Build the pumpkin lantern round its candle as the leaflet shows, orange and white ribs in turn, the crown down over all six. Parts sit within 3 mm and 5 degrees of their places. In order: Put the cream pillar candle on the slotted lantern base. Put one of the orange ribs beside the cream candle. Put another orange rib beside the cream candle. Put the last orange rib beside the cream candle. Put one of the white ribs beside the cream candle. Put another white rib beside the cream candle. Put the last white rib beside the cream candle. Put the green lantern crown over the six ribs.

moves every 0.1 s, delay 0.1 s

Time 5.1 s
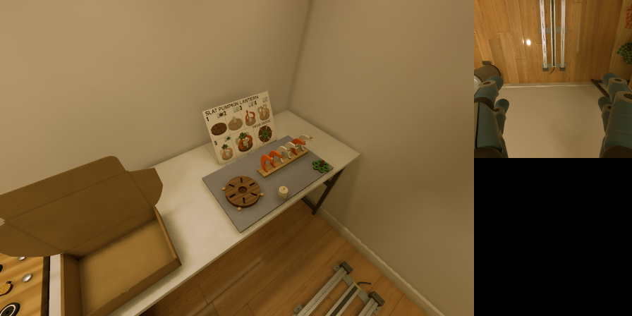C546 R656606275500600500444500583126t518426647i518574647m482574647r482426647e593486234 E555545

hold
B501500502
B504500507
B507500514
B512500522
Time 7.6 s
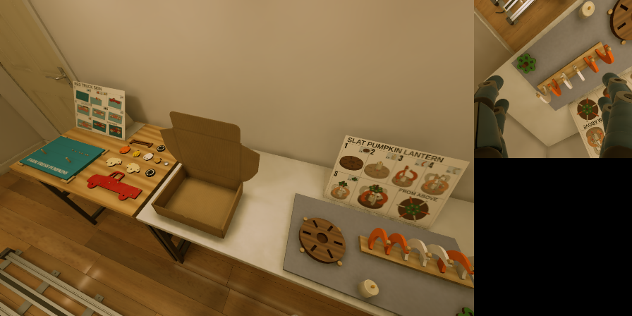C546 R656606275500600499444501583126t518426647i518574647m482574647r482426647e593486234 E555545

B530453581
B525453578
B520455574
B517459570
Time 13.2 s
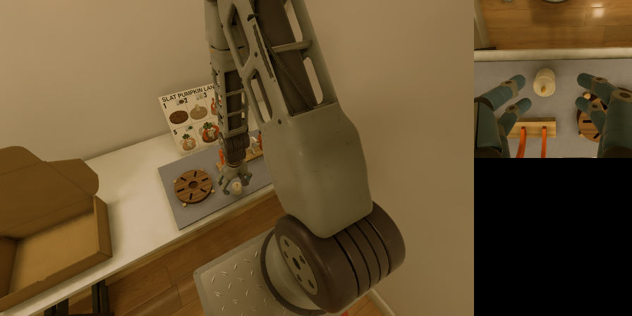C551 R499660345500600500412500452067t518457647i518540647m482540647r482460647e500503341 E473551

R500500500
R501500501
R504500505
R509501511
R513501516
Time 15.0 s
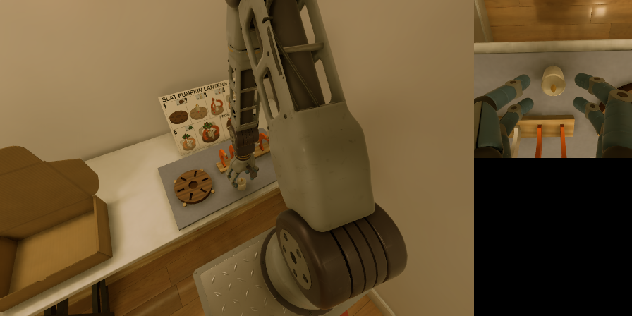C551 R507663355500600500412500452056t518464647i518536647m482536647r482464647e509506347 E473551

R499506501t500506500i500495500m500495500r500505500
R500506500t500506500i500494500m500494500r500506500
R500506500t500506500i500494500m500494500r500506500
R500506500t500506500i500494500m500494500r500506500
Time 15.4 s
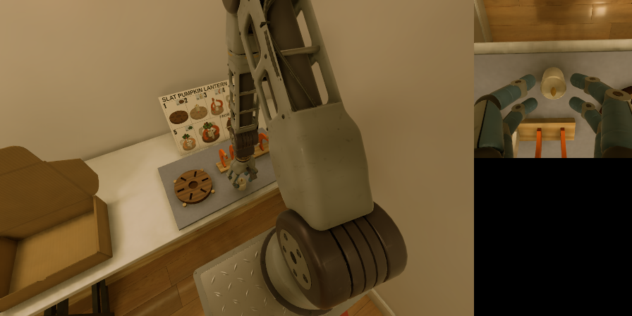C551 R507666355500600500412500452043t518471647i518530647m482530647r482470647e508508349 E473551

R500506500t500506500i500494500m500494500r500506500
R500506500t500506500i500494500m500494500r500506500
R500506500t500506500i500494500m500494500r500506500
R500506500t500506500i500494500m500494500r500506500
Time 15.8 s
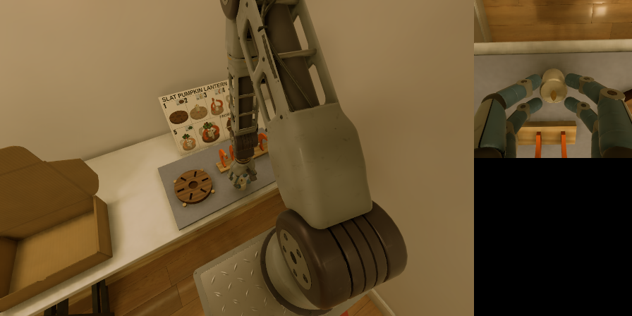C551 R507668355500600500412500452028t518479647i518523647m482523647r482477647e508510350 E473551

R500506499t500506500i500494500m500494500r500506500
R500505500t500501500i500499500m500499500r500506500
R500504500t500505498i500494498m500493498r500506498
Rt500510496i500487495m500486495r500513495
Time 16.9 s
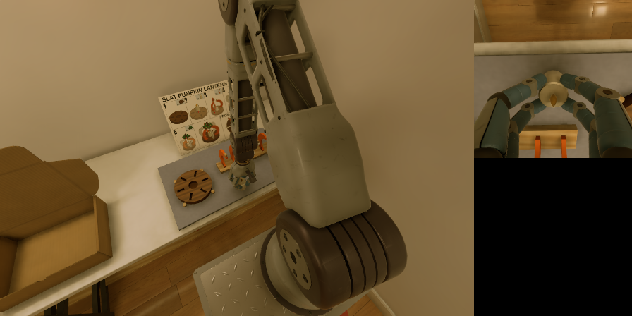C551 R507670355500600500412500452016t519485646i518517646m482518646r482483646e507512351 E473551

R479478500
R460481500
R444485500
R436490500
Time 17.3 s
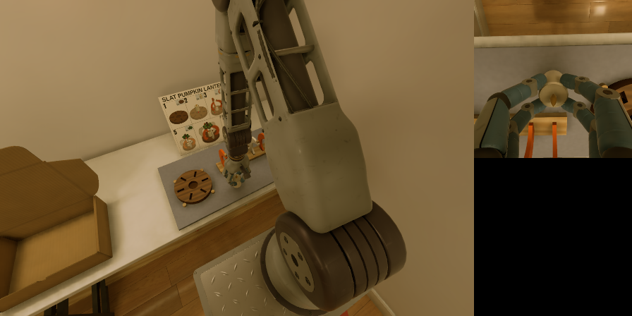C551 R496662355500600500412500452016t519485646i518517646m482518646r482483646e498505342 E473551

R432493500
R432495500
R437497500
R445500500
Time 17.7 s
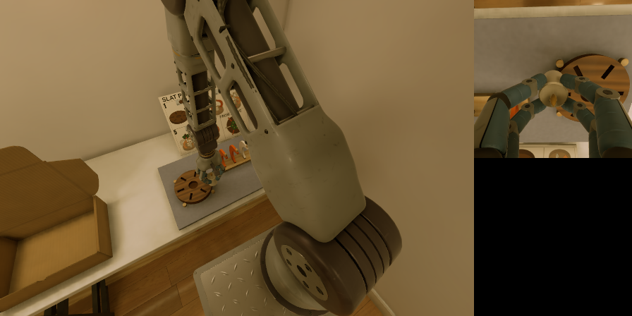C551 R469659355501600500412501452016t519485646i518517646m482518646r482483646e482506333 E473551

R460504500
R475509500
R489509500
R496506500
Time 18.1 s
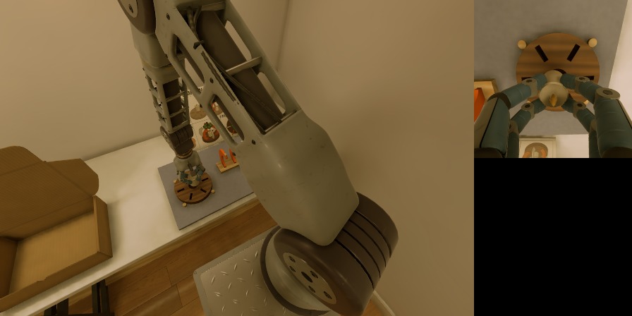C551 R454662355501600500412500452016t519485646i518517646m482518646r482483646e475510331 E473551

hold
hold
Rt498512495i501482493m501480492r501519492
Ri501482493m501480492r501519492
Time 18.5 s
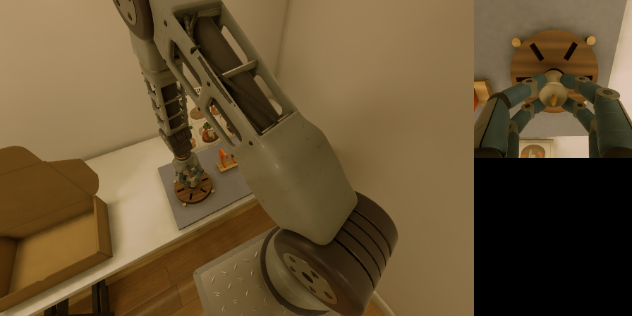C551 R453663355500600500412500452016t519485646i518517646m482518646r482483646e475511331 E473551

R500500500i501482493m501480492r501519492
R499502500
R498504500
R499505500i501482493m501480492r501519492
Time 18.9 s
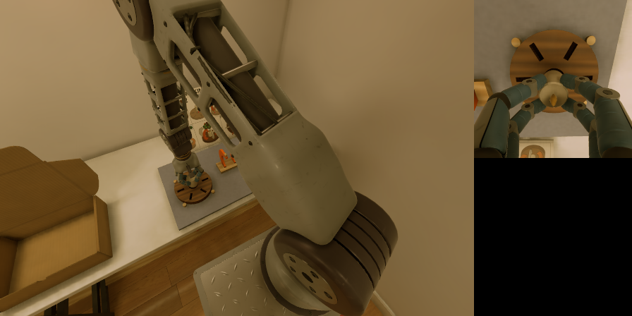C551 R453664355500600500412500452017t519485646i518517646m482518646r482483646e475512331 E473551

R500506500i501482493m501480492r501519492
R500506500i501482493m501480492r501519492
R500506500i501482493m501480492r501519492
R500506500i501482493m501480492r501519492
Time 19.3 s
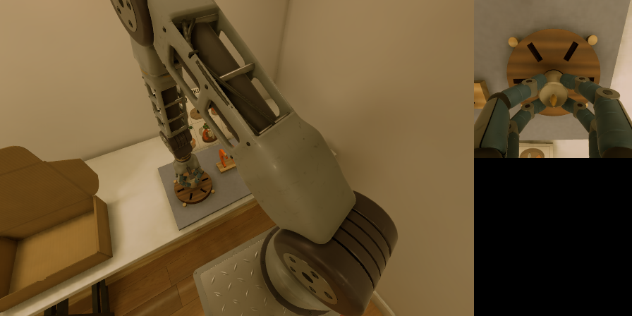C551 R453666355500600500412500452017t519485646i518517646m482518646r482483646e474513332 E473551

R500506500i501482493m501480492r501519492
R500506500i501482493m501480492r501519492
R500506500i501482493m501480492r501519492
R500506500i501482493m501480492r501519492
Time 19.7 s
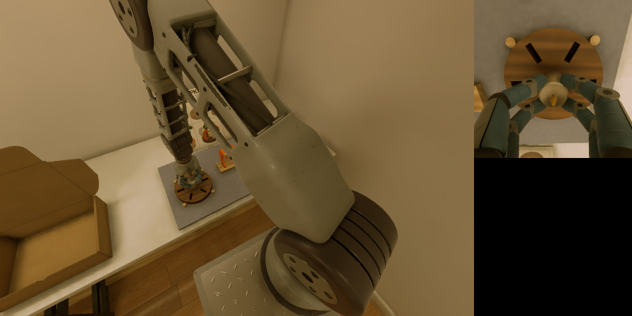C551 R453669355500600500412500452017t519485646i518517646m482518646r482483646e473516333 E473551

R500504500i501482493m501480491r501519492
R500500500i502482493m501480491r501519492
Ri502482493m502480492r502519492
Ri502482493m502480492r502519492
Ri502482493m502480492r502519492
Ri502482493m502480492r502519492
Ri502482493m502480492r502519492
Rt499510496i501485495m501484494r501515494
R500500500t500504498i501494498m501494498r501506498
R500499500t500499500i500501500m500501500r500499500
hold
Rt500499500
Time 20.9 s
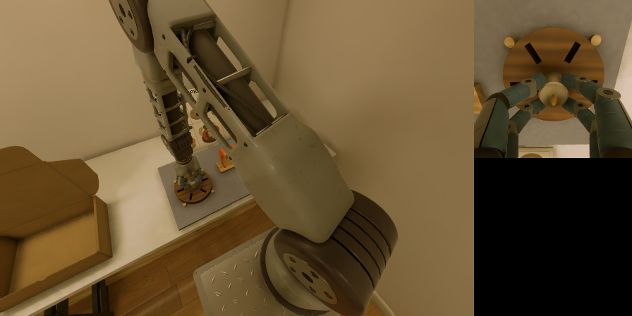C551 R453669355500600500412500452020t519483647i518519646m482519647r482482646e473516333 E473551

Ri500501500m500501500r500499500
Rt499498500i500502500m500502500r500498500
R500499500t499492500i500506500m500506500r500494500
R500497500t499491500i500508500m500508500r500493500
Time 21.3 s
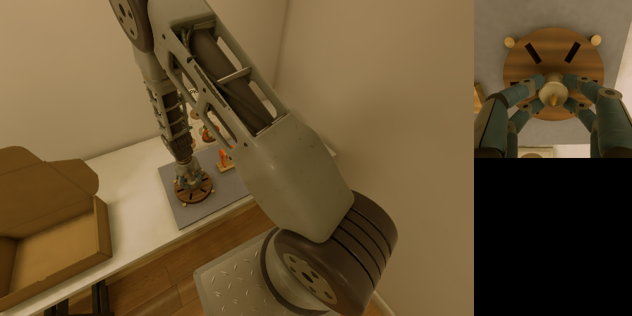C551 R453669355500600500412500452024t519481647i518521646m482521647r482480647e473516333 E473551

R500490500t500494500i500505500m500505500r500495500
R501481501t500499500i500501500m500501500r500498500
R507472506m500498500
R517466513r500501500
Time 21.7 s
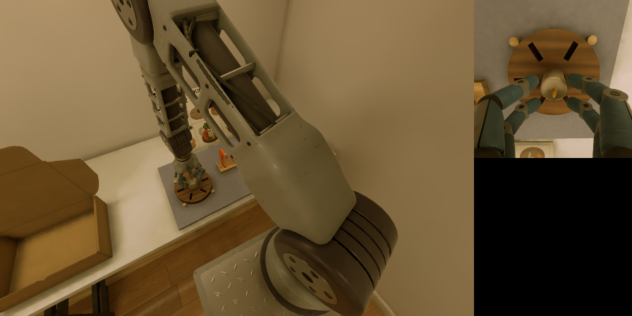C551 R454662356500600500412500452036t519474647i518526647m482526647r482474647e476510331 E473551

R530463524i500499500
R541463533
R548466538
R550470539
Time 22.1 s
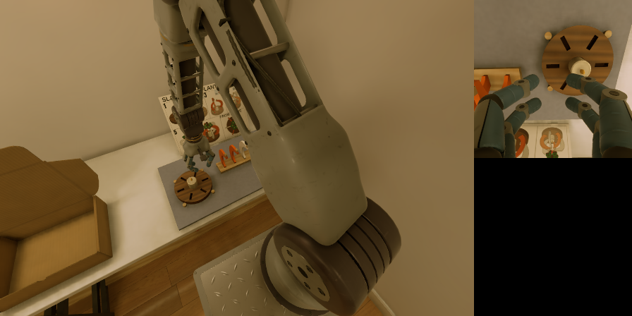C551 R469647368500600500412500452035t519475647i518525646m482525647r482475647e492499332 E473551

R548479538
R544489535
R529504523
R514516511
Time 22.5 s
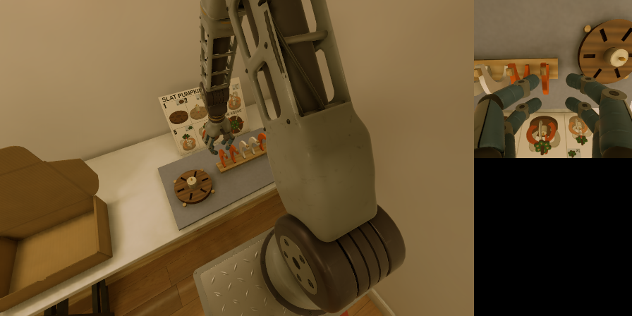C551 R486642381500600500412499452035t519475647i518525646m482525647r482475647e505497337 E473551

R503516502
R500507501
R499501500
hold
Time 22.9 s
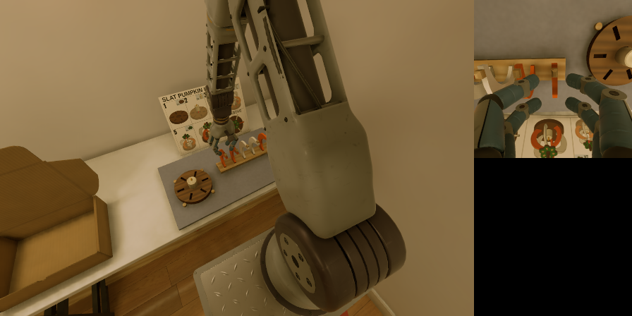C551 R487646382500600500412500452035t519475647i518525646m482525647r482475647e504500340 E473551

R500501499t500502500i500499500m500499500r500501500
R499506500t500505500i500495500m500495500r500505500
R499513500t500505500
R499516500t500505500i500495500m500495500r500505500
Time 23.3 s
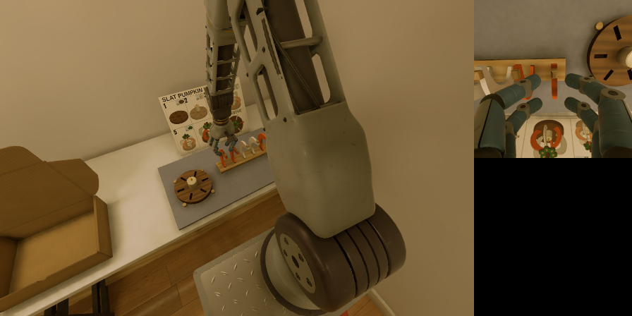C551 R487648382500600500412500452027t519479647i518522646m482522647r482479647e504502341 E473551

R499515499t500505500i500495500m500495500r500505500
R499512499t500505500i500495500m500495500r500505500
R499508500t500505500i500495500m500495500r500505500
R500504500t500505500i500495500m500495500r500505500
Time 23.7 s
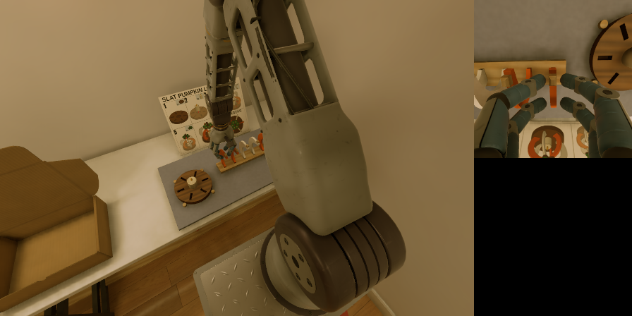C551 R487653382500600500412500452015t519485647i518516647m482516647r482484647e502505344 E473551

Rt500505500i500495500m500495500r500505500
Rt500505500i500495500m500495500r500505500
Rt500505500i500495500m500495500r500505500
Rt500500499i500499500m500497500r500505500
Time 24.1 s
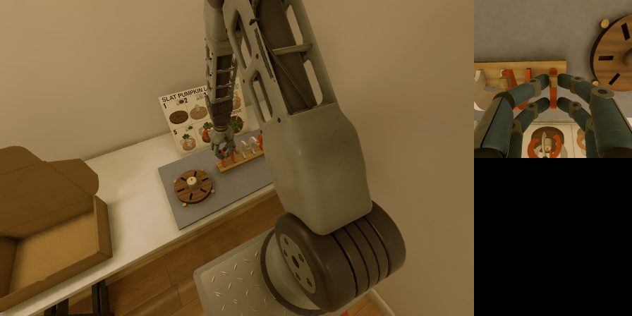C551 R487654382500600500412500452006t519490647i518512647m482512647r482489647e502505344 E473551

Rt500511494i500483492m500483492r500516492
Rt500524486i500466479m500467479r500533479
Rt500534478i500455465m500455464r500544464
Rt500532478r500543466
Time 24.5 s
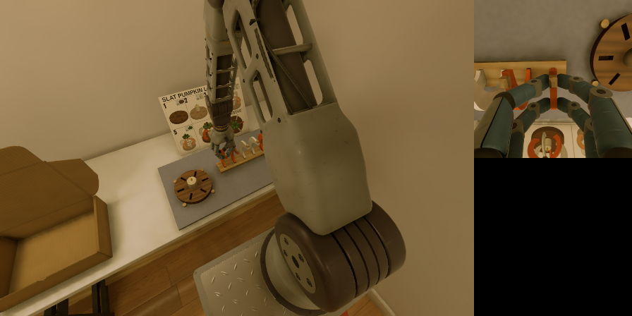C551 R487654382500600500412500452002t519492646i518510646m482510646r482492646e502505344 E473551

Rt500531479m500456466
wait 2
R500491500
R499481500
R496473500500499500500
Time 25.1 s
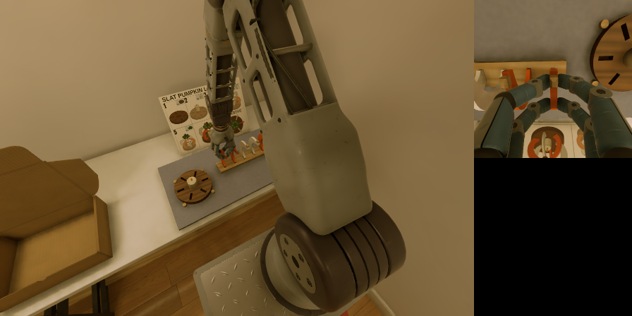C551 R487653382500600500412500452002t519492645i518510646m482510646r482492646e502505343 E473551

R489473500500497500500
R472478497500491500500
R455485493500486500500
R444491487499482500500
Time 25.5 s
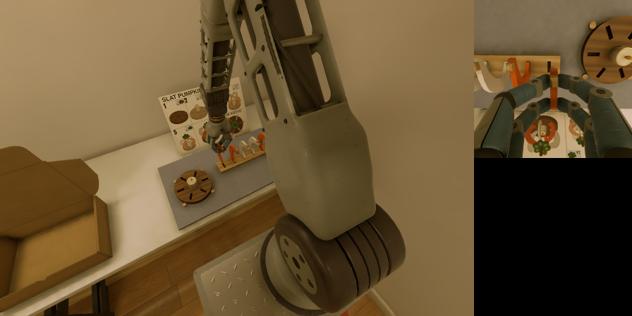C551 R479642381500600500417500445002t519492645i518510646m482510646r482492646e499498336 E473551

R442493481499481500500
R442497474500480500500
R445499470500480500500
R453504469499482501500
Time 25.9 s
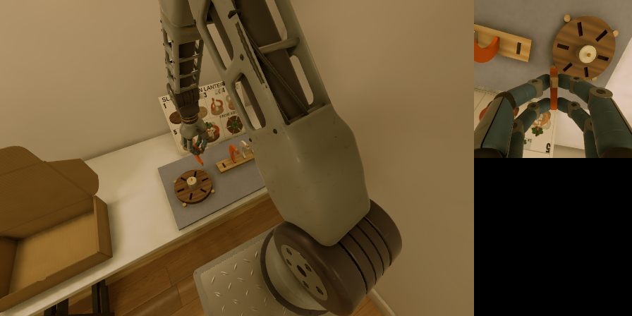C551 R455639372501600500435500424002t519492645i518510646m482510646r482492646e486499328 E473551

R463508471499486501500
R478514479500491501500
R489516489
R497514496500499500500
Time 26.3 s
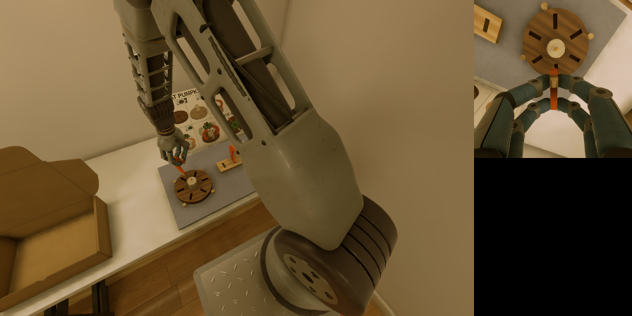C551 R442643362500600500449500414002t519492645i518510646m482510646r482492646e478502325 E473551

R499508499
R500503500
hold
hold
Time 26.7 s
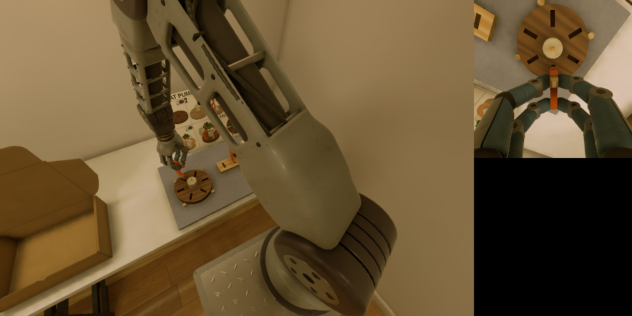C551 R442646362501600500449500414002t519492645i518510646m482510646r482492646e477504325 E473551

hold
R500501500
R501503499
R501505499
R500506499
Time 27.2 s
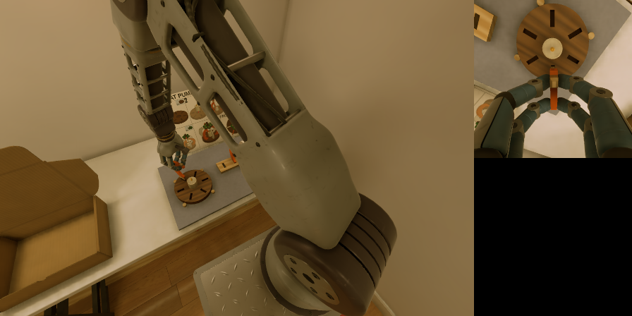C551 R442648361500600500449500414002t519492645i518510646m482510646r482492646e477504326 E473551

R500507500
R500506500
R500506500
R500506500
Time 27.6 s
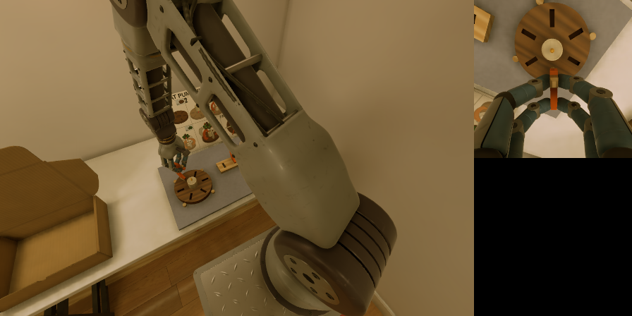C551 R442650361500600499449500414002t519492645i518510646m482510646r482492646e476506327 E473551

R500506500
R500506500
R500506500
R500505500
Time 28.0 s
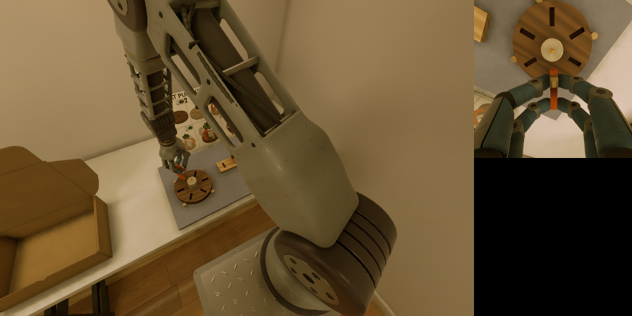C551 R442653361501600499449500414002t519493645i518510646m482510646r482492646e475508328 E473551

R500500500
Rt500530480i500456465m500456465r500542467
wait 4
R500499500t500527483i500459470m500459470r500539472
Rt500513494i500479490m500479490r500520490
Rt500499500i500499500m500499500r500501500
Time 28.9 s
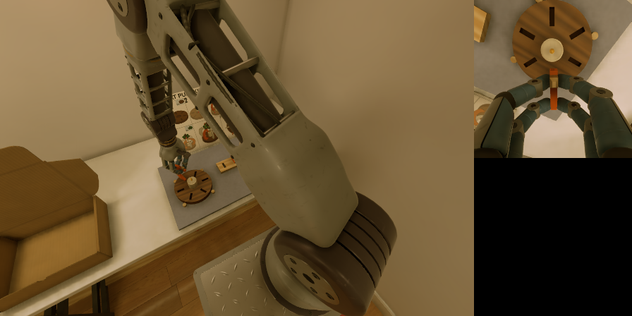C551 R442652361500600500449500414003t519492646i518511646m482510646r482491646e475508327 E473551

Ri500501500m500501500r500499500
hold
Rt500500499i500500499m500500499r500500499
R500499500t500499499i500501499m500501499r500499499
R500497500t500495500i500505500m500505500r500494500
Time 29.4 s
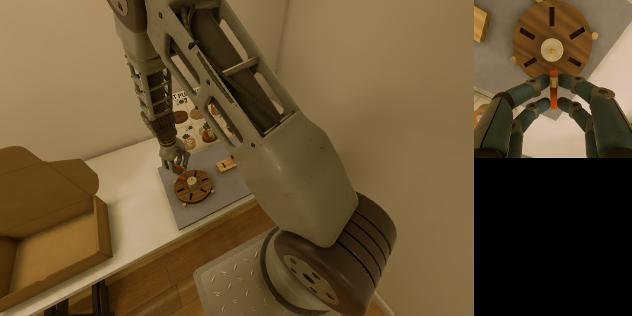C551 R442652361500600500449500414007t519490646i518513646m482512646r482489646e475508327 E473551

R500489500t500489500i500510500m500510500r500489500
R502480500t500489501r500489501
R510472504500502500500
R521469510500506500500r500497500
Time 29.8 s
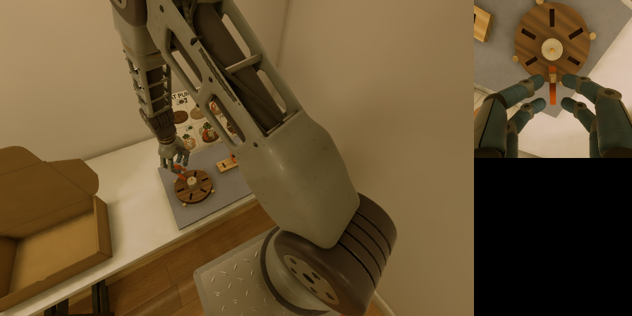C551 R442647361500600500449500414027t519479646i518521646m482521646r482479646e478502325 E473551

R539476519500511500500r500499500
R554486526500515500500
R563495531500517500500
R564498531500517500500
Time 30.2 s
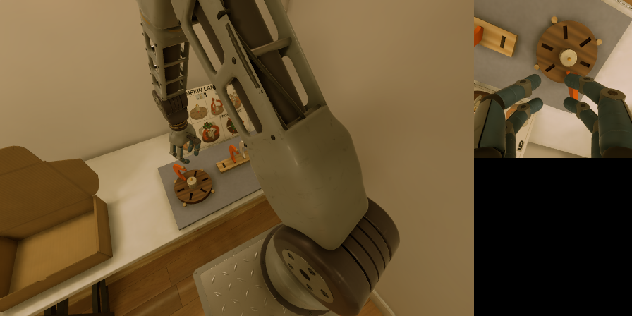C551 R460638370500600500436500424030t519477646i518523646m482522646r482477646e492496329 E473551

R565501531500517500500
R564504530500517499500
R559507529500516499500
R551510525501514499500
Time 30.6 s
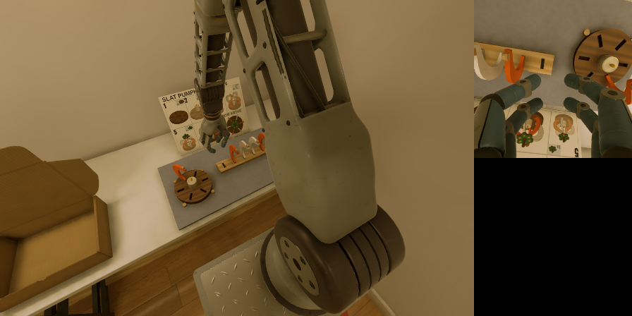C551 R486639382500600499419499441030t519477646i518523646m482522646r482477646e507496337 E473551

R535515517501510499500
R518519509
R506514503500502500500
hold
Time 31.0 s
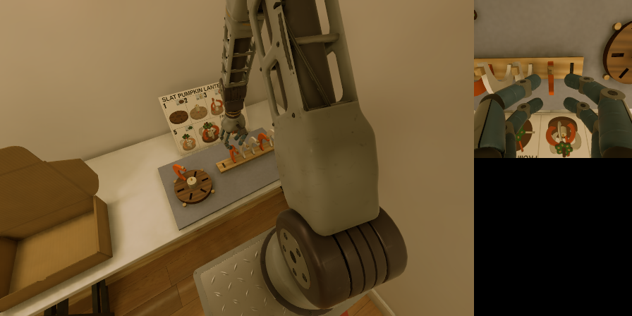C551 R499645388500600500413500451030t519477646i518523646m482522646r482477646e512501343 E473551

hold
hold
R500507500t500501500i500499500m500499500r500501500
R500513500t500505500i500496500m500496500r500505500
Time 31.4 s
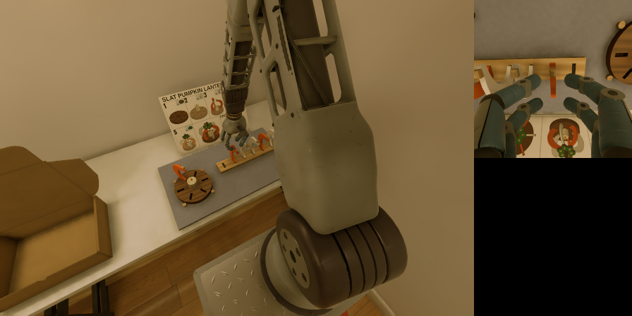C551 R499646388500600500412500452030t519477646i518523646m482522646r482477646e512501344 E473551

R500517500
R500515500t500505500i500496500m500496500r500505500
R500512500t500505500i500496500m500496500r500505500
R500508500t500504500i500496500m500496500r500505500
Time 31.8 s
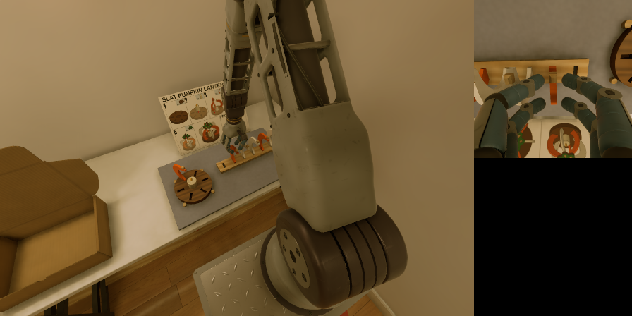C551 R499652388500600500412500452021t519482646i518519646m482519646r482482646e511505347 E473551

Rt500505500i500496500m500496500r500505500
Rt500504500i500496500m500496500r500505500
Rt500504500i500496500m500496500r500505500
R500500500t500505500i500496500m500496500r500505500
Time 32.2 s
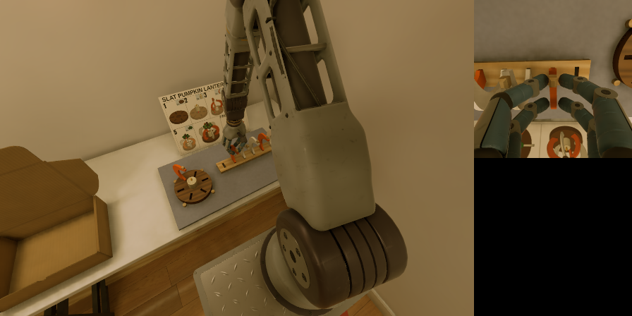C551 R499654388500600500412500452010t519489646i518514646m482514646r482488647e511506348 E473551

Ri500496500m500496500r500505500
Rt500505498i500491497m500491497r500509496
Rt500518490i500473485m500473485r500527484
Rt500529480i500459470m500459470r500540469
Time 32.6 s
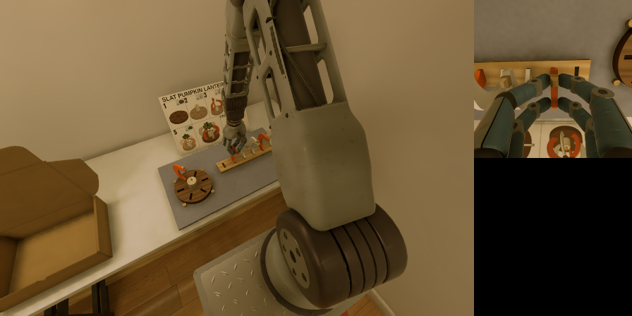C551 R499654388500600500412500452005t519491647i518512647m482512647r482491647e511506348 E473551

Rt500531478i500457466m500456466r500543465
Ri500457467r500542466
R500498500i500457468r500542467
R500491500t499529480
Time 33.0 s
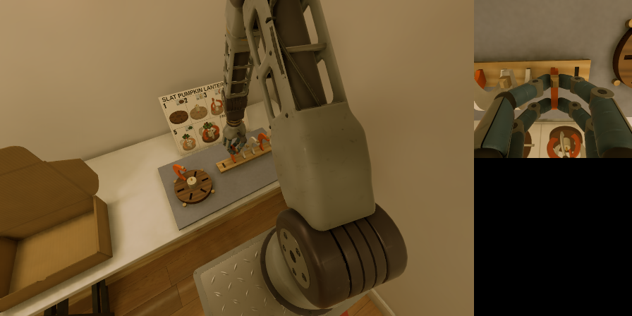C551 R499653388500600500412500452002t519493645i518511645m482511645r482493645e511506348 E473551

R500482499500501500500
R496474497500505500500
R491472492500512500500
R479477483500527500500
